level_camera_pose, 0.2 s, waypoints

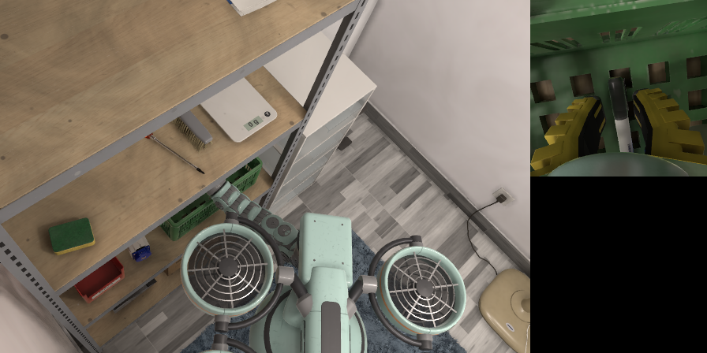R -39 1682 721, -27 96 -12, -66 -10 74, 30. Camera 1739, 17 88 44, 98 -19 0
R490921430473596488434490574030

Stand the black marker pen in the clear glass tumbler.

R490922430473596488434490574028
